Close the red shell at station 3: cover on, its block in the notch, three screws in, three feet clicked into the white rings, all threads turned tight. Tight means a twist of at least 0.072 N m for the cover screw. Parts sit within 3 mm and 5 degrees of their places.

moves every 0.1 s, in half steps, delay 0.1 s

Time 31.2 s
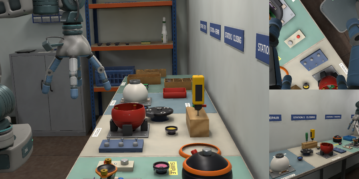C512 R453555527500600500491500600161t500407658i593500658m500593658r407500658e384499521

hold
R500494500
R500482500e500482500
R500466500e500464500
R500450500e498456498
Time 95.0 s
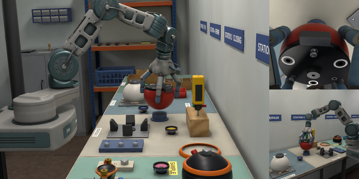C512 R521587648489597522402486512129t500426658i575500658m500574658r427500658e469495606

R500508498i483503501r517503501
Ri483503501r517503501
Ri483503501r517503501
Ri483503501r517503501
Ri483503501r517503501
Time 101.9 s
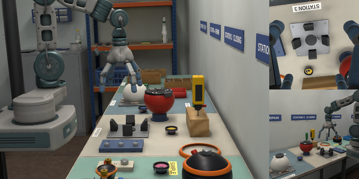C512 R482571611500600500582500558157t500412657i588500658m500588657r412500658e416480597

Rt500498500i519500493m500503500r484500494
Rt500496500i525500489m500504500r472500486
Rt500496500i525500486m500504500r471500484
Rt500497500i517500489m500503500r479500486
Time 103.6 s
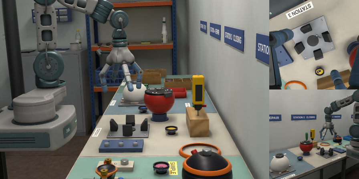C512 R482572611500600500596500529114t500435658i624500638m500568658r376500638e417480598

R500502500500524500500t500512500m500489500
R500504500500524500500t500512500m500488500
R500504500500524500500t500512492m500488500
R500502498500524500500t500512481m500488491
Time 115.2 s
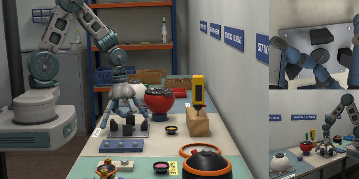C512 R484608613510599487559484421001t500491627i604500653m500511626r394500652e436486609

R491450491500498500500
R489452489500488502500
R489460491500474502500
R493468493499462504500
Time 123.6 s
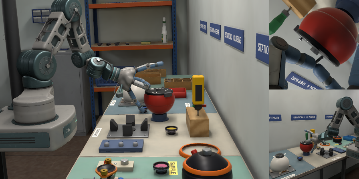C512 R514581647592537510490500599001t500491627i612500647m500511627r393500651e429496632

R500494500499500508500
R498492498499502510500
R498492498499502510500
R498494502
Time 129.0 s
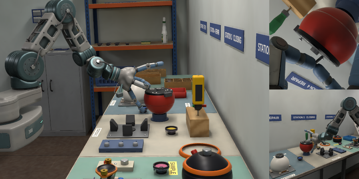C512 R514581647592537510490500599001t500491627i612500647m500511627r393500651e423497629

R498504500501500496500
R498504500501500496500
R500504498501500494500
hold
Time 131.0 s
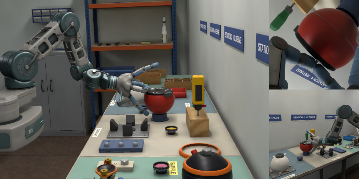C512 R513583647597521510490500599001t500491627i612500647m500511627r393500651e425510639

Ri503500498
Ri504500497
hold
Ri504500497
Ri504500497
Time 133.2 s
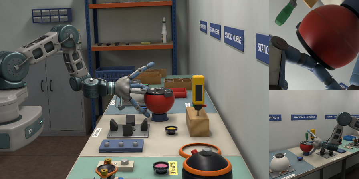C512 R512583647599506510490500599001t500491627i621500640m500511627r393500651e422522642

hold
Rt500496504i503500497m500500499
Rm500500499
Rt500496504m500500501
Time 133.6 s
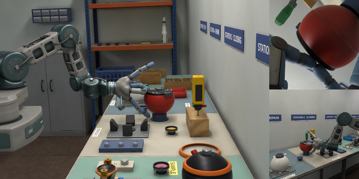C512 R512583647599506510490500599003t500488630i622500639m500510626r393500651e422522642

Rt500496504i501500499m500500501
Rt500496504i501500499
Rt500496503
Rt500495503
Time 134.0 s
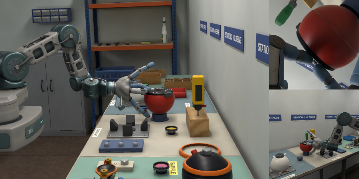C512 R512583647599506510490500599008t500484634i622500639m500510627r393500651e423522642

Rt500495503
Rt500495503
Rt500495503
Rt500495503
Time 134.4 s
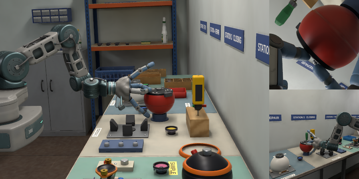C512 R512583647599506510490500599014t500477638i622500639m500510627r393500651e423522642

Rt500495503
R498500498t500495503
R494498497t500495503
R488494498498500502500t500495503
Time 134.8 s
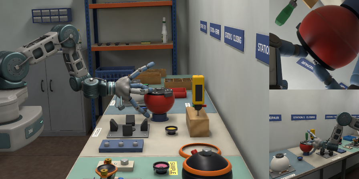C512 R512583647599506510490500599020t500472642i622500639m500510627r393500651e422522642

R484490500492500511500t500495502
R482490500487500521500t500495502
R484490498480498526500t500495502i501500499
R486490498474494527500t500496502
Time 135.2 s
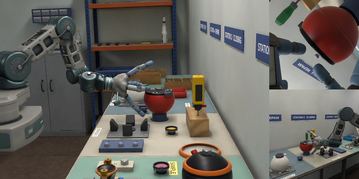C512 R509581647598517510489506599026t500465645i622500639m500510627r393500651e420514640

R486490498472492527500t500496502
R486490500472492527500
R486490502472490527500t500497502
R488490502472488527500i501500499
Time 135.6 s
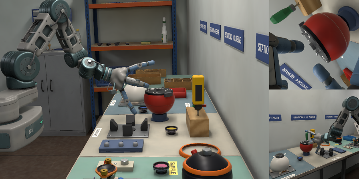C512 R505579647591540509480525595031t500460647i621500639m500510627r393500651e416494628

R488490502474488527500t500498502
R488490502476486527500t500498502
R487490504476484527500t500498502
R488490502476484527500t500497502
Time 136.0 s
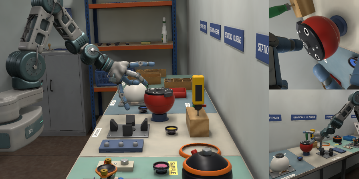C512 R502578648580559508464537586034t500458650i621500639m500510627r393500651e412486617

R488490502476484527500i501500499
R488490502478482527500t500497501
R490490503480482528500t500497501e499492478
R490490501480480526500
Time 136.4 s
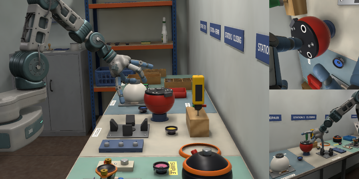C512 R499576648568573507448541575037t500455651i621500640m500510627r393500651e412484611

R488492502482480526500t500498501i501500499
R490492501482480528500t500498501
R490492503484478528500t500498501
R488492502484476526500t500498501
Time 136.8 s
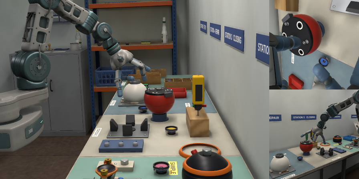C512 R495575649548588505427537558040t500452653i621500640m500510627r393500651e414483608

R488492502486476526500t500498501i501500499
R490492503488478529500t500498501
R490492503488476529500t500498501
R490492503490476527500t500498501
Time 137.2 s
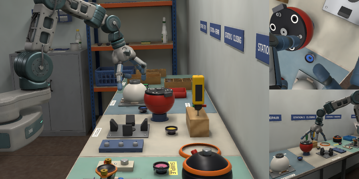C512 R493573649531595503414527543042t500449654i621500640m500510627r393500651e419484607

R488492500492476527500t500498501i501500499
R488492500492476529500t500498501
R490494503494476529500t500498501
R492496503497478526500t500498501
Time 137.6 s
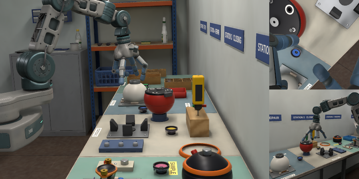C512 R489571650507600500403507522045t500446655i620500640m500510627r393500651e429487608

R494496501498486516500t500498501i501500499
R498498500t500498501
Rt500498501
Rt500498501i501500499
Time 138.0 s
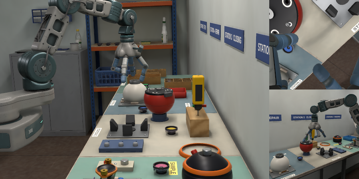C512 R488571650500600499401500515047t500444656i620500640m500510627r393500651e432489608

Rt500498500
Rt500493501i497500502m500508511r502500501
Rt500483503i489500508m500532529r506500503
Rt500475502i481500513m500563532r510500505
Rt500476500i481500513m500568520r511500505
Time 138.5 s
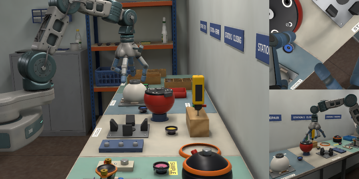C512 R488571650500600500401500516078t500430659i614500645m500527647r396500653e432489608

Ri483500510m500555503
Rt500491498
Rt500494499r502500501
Rm500505499
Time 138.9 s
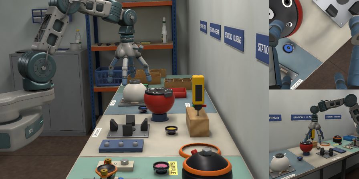C512 R488571650500600500401500516161t500410658i595500657m500590658r405500657e432489608

B501500500
B509500500
B523500500
B538500500
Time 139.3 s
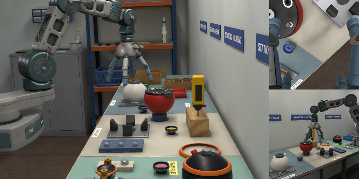C512 R489571650501600500401501516161t500406658i594500657m500594657r406500657e433489608

B547500500
B550500501
B547500501
B538500501
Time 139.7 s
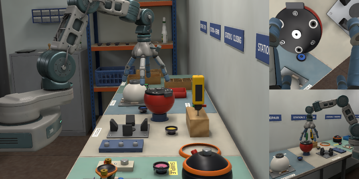C512 R509571649500600500401500516161t500406658i594500657m500594658r406500657e453489607

B524500501
hold
R494498499500500500500
R496498499
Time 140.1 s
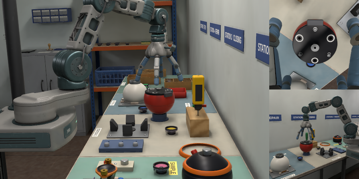C512 R520571649500600500401500515161t500406658i594500657m500594658r406500657e464489606

hold
hold
hold
hold
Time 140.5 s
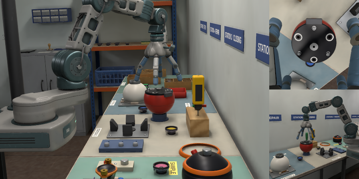C512 R520571649500600500401500515161t500406658i594500657m500594658r406500657e464489606

hold
R500514498t500509500i494500500m500492500r509500500
R502532498t500510500m500490500r510500500
R504548497t500504500i495500500m500496500r505500500
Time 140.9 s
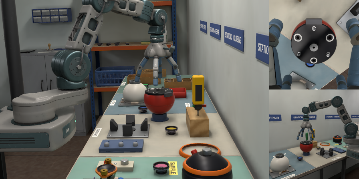C512 R520574648500600500401500515154t500414658i589500657m500587658r413500658e465489607

R504556497t500503499i495500500m500496499r504500499
R502556498t500501500i498500501m500499500r501500500
R500554498t500505501i493500502m500493502r507500502
R498544498t500502501i497500501m500497501r504500501
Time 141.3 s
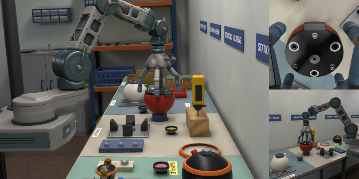C512 R520585648500600500401500515149t500416658i586500658m500584658r416500657e467491608

R500534500t500505501i491500502m500491502r509500502
R500526500t500499500i501500500m500500499r500500499
R500518500t500504500i494500501m500494501r506500501
Rt500497499i503500498m500505498r494500498
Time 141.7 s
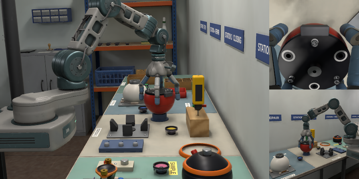C512 R520593648500600500401500515140t500419659i580500659m500578659r422500659e470493610

Ri503500498
hold
hold
Rt500504500i496500500m500495500r505500500
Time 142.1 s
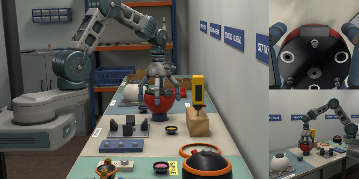C512 R520593648500600500401500515147t500417658i583500658m500582657r417500657e470493610

hold
Ri495500500m500495500r506500500
Rt500504500i496500500m500495500r505500500
Ri496500500m500495500r505500500
Rt500503500i496500500m500495500r501500500
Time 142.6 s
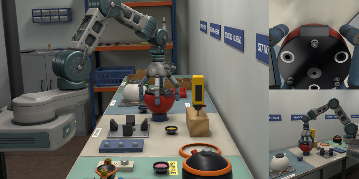C512 R520593648500600500401500515134t500423657i577500657m500576657r424500657e470493610

Rt500499499i499500500m500499500r502500500
Rt500504500i493500501m500492501r509500501
Rt500508501i487500502m500486502r516500502
Rt500511502i482500502m500481502r519500502
Rm500482501
R500494500t500510501r518500501
R500484498500502500500
R498472498500510500500
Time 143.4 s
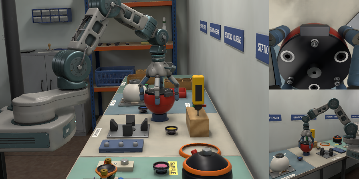C512 R520592648500600500401500515131t500425658i575500658m500574658r426500658e470493610

R495464493500520500500
R488464484500534500500
R479472475500548500500
R474484466500554500500
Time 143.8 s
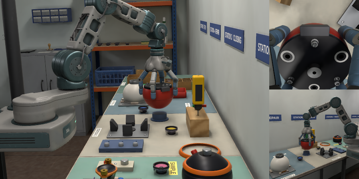C512 R519585646500600500406500535131t500425658i575500658m500574658r426500658e466490608

R470494464500554500500
R471498462500554500500e465484487
R471498462500554500500
R470496464500554502500
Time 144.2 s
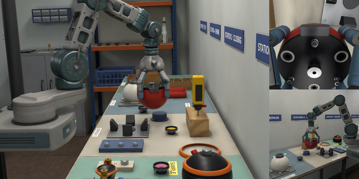C512 R512584638500600500429500570131t500425658i575500658m500574658r426500658e459486604

R473498462500554502500
R471498462500554500500
R468498464498554500500
R470496464498554502500
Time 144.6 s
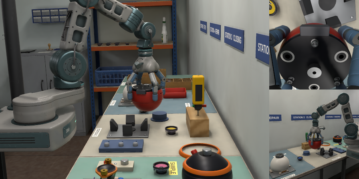C512 R506584630501600501463500593131t500425658i575500658m500574658r426500658e452483600

R473498462500552502500
R471498462500552500500
R471498462500554500500
R470498464500554502500
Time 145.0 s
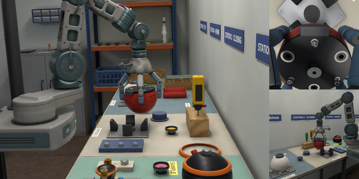C512 R499584622501600500503500600131t500425658i575500658m500574658r426500658e444481596

R470498464500554502500
R471498462498554502500
R471498462498554500500e462498497
R472502464500554500500e464500499
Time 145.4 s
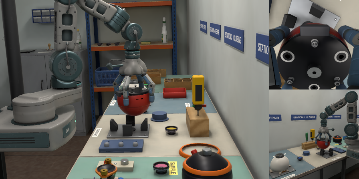C512 R493584614500600500544500590131t500425658i575500658m500574658r426500658e437480593

R474510466500552500500
R481522475500542502500
R488532484500530502500
R495532493500514500500e517502512
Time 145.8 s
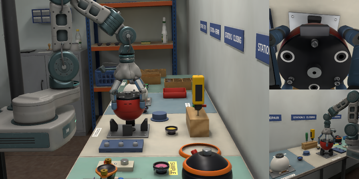C512 R488589607500600500574500568131t500425658i575500658m500574658r426500658e432480594

R498526498e514504516
R500518500
R502512500498500500500
R500506500
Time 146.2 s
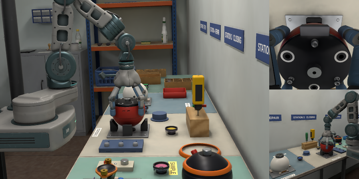C512 R488594607500600500575500566131t500425658i575500658m500574658r426500658e435481596

R500500500500500500500
hold
hold
R500500500
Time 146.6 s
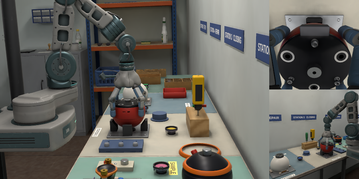C512 R488595607500600500575500566131t500425658i575500658m500574658r426500658e436481596

R500504500
R500504498e501502510
R500504498e501504510
R498504500
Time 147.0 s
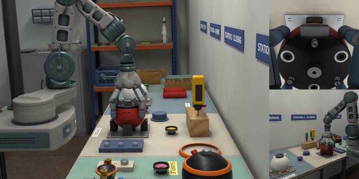C512 R488596607500600500575500566131t500425658i575500658m500574658r426500658e437481597

R500506500
R500506500
R500504500
hold
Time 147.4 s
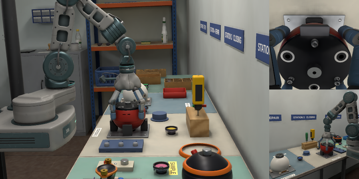C512 R488597607500600500575500566131t500425658i575500658m500574658r426500658e438481597

hold
R500502498t500508501i488500501m500487501r513500501
Rt500503501i496500501m500496501r504500501
Rt500499500i501500500m500501500r499500500
Rt500497500i503500500m500503500r497500500
Rt500495500i505500500m500505500r495500500
Rt500493500i507500500m500508500r492500500
Rt500495500i505500500m500506500r494500500
